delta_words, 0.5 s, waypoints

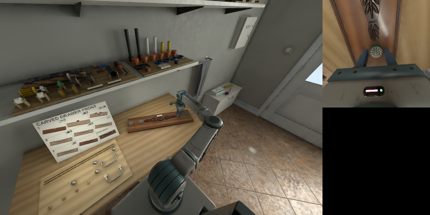R 166 729 718, -1 100 -1, -21 0 98, 46. Base. Camera 773, 0 67 75, 100 0 0

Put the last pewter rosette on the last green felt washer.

R left 48 up 42 near 50 cw 1 open 4 B500500500
